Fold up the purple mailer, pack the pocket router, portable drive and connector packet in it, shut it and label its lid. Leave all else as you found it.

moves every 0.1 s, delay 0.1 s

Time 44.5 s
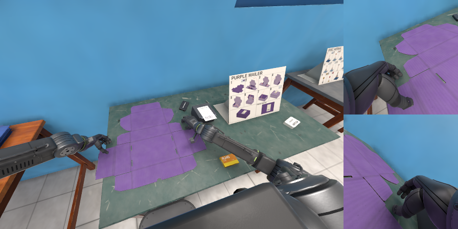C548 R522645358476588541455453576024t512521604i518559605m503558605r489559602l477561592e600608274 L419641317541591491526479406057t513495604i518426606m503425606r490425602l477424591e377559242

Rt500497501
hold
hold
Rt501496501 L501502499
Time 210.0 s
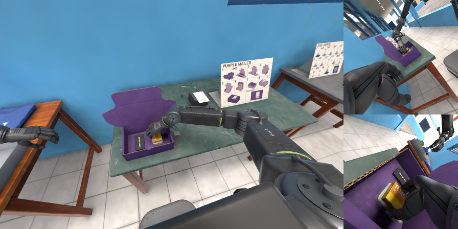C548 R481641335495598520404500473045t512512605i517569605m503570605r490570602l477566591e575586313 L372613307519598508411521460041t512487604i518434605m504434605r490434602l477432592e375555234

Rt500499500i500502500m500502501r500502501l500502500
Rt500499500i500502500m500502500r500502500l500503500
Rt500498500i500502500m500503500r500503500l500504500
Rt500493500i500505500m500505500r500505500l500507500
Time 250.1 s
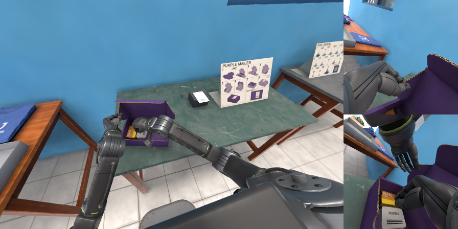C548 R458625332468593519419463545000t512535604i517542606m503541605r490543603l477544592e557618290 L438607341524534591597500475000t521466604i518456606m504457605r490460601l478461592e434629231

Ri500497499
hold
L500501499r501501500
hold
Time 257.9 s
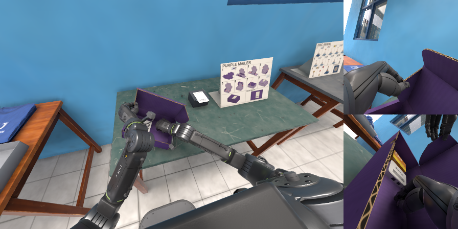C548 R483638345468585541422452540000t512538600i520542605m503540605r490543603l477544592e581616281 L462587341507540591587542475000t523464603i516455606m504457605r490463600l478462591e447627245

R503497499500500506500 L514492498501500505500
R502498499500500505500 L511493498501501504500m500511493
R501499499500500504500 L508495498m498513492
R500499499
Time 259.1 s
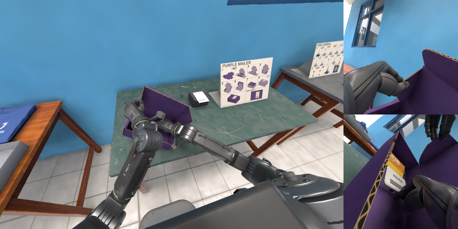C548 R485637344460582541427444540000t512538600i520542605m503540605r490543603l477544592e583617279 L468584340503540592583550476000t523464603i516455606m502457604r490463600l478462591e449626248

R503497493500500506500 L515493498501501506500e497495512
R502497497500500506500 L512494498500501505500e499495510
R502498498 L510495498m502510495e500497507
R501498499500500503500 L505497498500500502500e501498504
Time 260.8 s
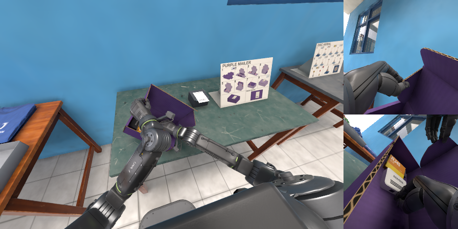C548 R485636342453578541432439540000t512538601i520542605m503540605r490543603l477544592e585617276 L473582340500540592578557475000t522464603i516454606m501458604r490463600l478462591e448624252

Lt501472482m503510494r500497502
Rt497498500
hold
R502500498500501499500 L501498498
R505502497500501498500 L505497498e500498504
R509503497500500497500 L509496498
R511505496500500496500 L511495498501500500500
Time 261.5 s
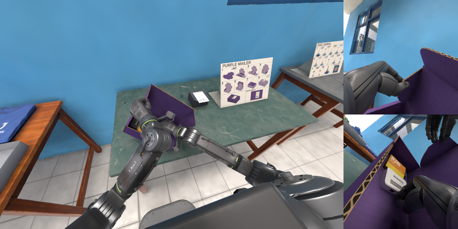C548 R486636342454579541432439541000t512538601i520543606m503540605r490543603l477544592e586617275 L474582340500540592578557475000t522464603i516454606m501458604r490463601l478462591e449623252

R511506496499500496500i499497499 L511495498
R509506497 L509495498
R506505498 L506496498500501500500m503511493
R503504498500500498500
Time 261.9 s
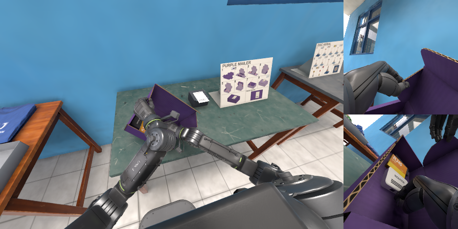C548 R490637341457580541430442541000t512538601i520543606m503540605r490543603l477544592e589615275 L477581340499540592578558476000t522464603i516454606m501457604r490462601l478462591e451623254

Ri499496499
hold
L500498497501500499500
hold
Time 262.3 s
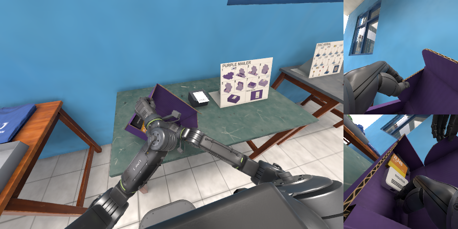C548 R491638341458581541429442541000t511537601i519542606m503540605r490543603l477544592e589615275 L478581340500540591577558475000t522464603i516454606m504456605r490462601l478462591e451623254

hold
hold
hold
R502501498499500495500
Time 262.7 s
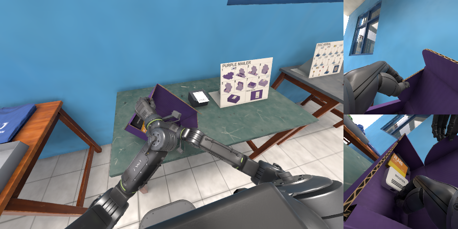C548 R491638341458581541429442541000t511537601i519542605m503540605r490543603l477544592e589615275 L478581340499540592578558475000t522464603i516454606m504456605r490462601l478462591e451623254

R504501497497500490500
R505502497496501487500
R505503496496501486500
R505505496496501486500 Lm501513492
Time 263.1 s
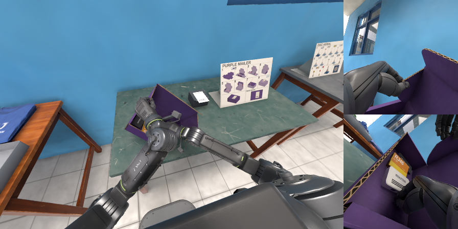C548 R492638341466586539424451543000t511537601i519541605m503540605r490543603l477544592e589614277 L478581340499540592578558475000t522464603i516454606m504456605r490462601l478462591e451623254

R505505496497500487500
R506506496497500487500
R506505496497500487500
R504504497
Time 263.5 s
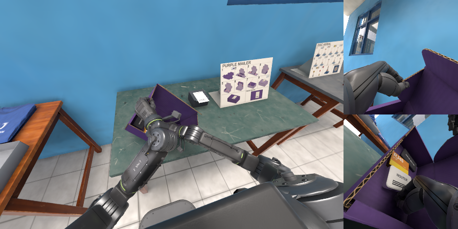C548 R495640340479591535418463545000t511537601i519541605m503540605r490543603l477544592e589612280 L478581340499540592578558475000t522464603i516454606m503456605r490462601l478462591e451623254

hold
hold
R499501499500500499500
hold
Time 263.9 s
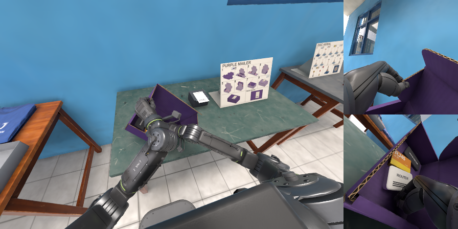C548 R496641339485593534416469546000t511537601i519540605m503540605r490543603l477544592e589612281 L478581340499540592578558475000t522464603i516454606m503456605r490462601l478462591e451623254

R499500499m500501500
hold
Rt498499500
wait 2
R498501499501502494500 L487504503499501494500
R497502500502504489500t498499500 L475509507498501489500
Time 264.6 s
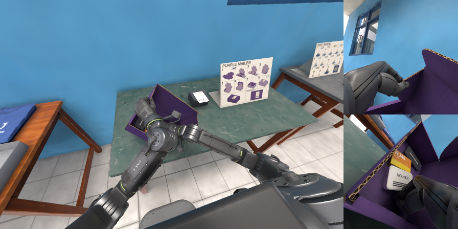C548 R495641339486593534416470546000t511536601i519540605m503540605r490543603l477544592e588612281 L477581340500540592578557475000t522464603i516454606m503456605r490462601l478462591e450623253

R495503500503506484500 L465514510497502484500
R493503501504506482500 L460518511497502481500e481504491
R492504501504506480500 L459522511496502480500e478503490
R491503501504505481500 L459525511496502479500e478503489
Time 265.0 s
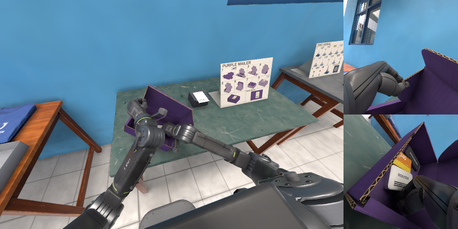C548 R495642340508592538415487551000t510536601i519539604m503542605r490543603l477544592e581615284 L465588345511543589587539470000t522464603i516454606m503457605r490462601l478462591e445624251

R488493500500506487500 L460527511496501479500
R483483499495508495500i501501500 L462529510496501480500
R477478499491510504500t499496500i501504501m500503500r499503500l500503500 L465529509496501481500
R473480500489511509500t499494501i501506502m500505500r500504500l500504500 L469529508497501482500
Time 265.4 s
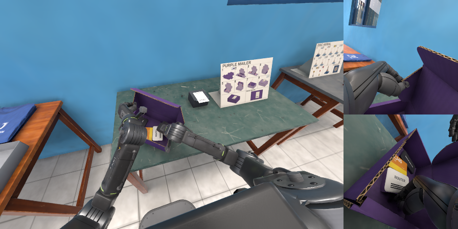C548 R490639340517593534418494557000t510535601i519539604m503542605r490543603l477544592e571617288 L455596348521544588593520468000t522463602i516454606m503457604r490461602l478462591e440625246

R470486501489512512500t499487501i501513502m499512500r500508499l500510500 L472528507497500483500t500473483r500503499e487502490
R470491501489512514500t500494502i501510502m500506501r500506500l500506500 L476526506497500485500e483500493
R471495502490512515500t501492501i499512500m500509500r500507500l500507500 L481522504498500487500e481498496
R473497501492512517500t502498501i499506499m500503500 L486517503498500490500e482497498
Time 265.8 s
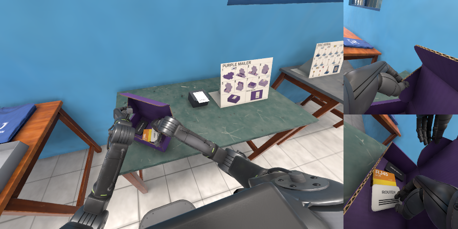C548 R481636340507598520428491569012t509525602i519548607m503551606r490551602l477552592e561619288 L447605351529542586594503467000t522463602i516454606m503457604r490464601l478462591e435626243

R475497500494511519500t502494501i499511499m500507500r500508500l500508500 L491510501e488497499
R478496499495511520500t502490501i500513499m500511500r500512500l500511500 Le493498501
R481496498496511520500t501485501i500517500m500514500r500516500l500514500 L499501499
R483496498497510519500t501482501i500518500m500518500r500513500l500515500
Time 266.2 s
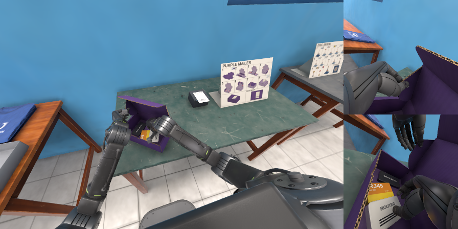C548 R472634340488598513440482578034t511516603i518562606m503563605r490563602l477564592e555622284 L445608351530541586594499467000t522463602i516454606m503457604r490464601l478462591e432625243

R486497498498508516500t501481501i499519500m500518500r500517500l501515498
R490498499498506512500t501484501i499515500m500519500r500516500l501514496
R494499499499504508500t501485499i499514499m501516500r500516500l500511495
R497499499i500509498l500508496
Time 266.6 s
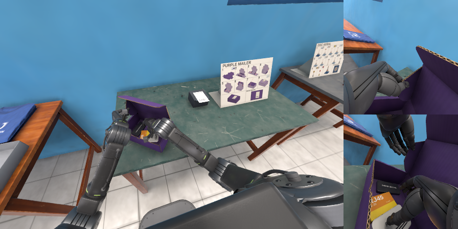C548 R468634340474596512450476583081t512493604i518586605m503587606r490585603l477583588e553624280 L445608351530542586594499467000t522463602i516454606m503457604r490464601l478462591e432625243

Rr500507499
hold
Rr500503500
hold
R499500497e502498503 L500499499500502500500
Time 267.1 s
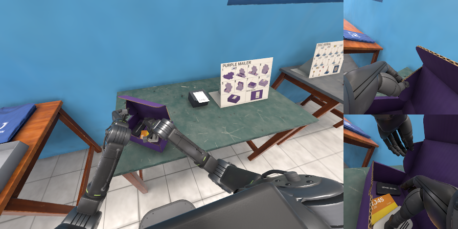C548 R468634340473595513450475583081t512489603i518586605m504590606r489590602l477586586e553624279 L445608351530542586594499467000t522463602i516454606m503457604r490464601l478462591e432625243

R497502493e504497504 L500500499501506503500
R495504490500499500500e504497504 L499501499503509506500
R494506488e504498503 L498502499503511508500
R493506487e502500501 L498502499504512508500
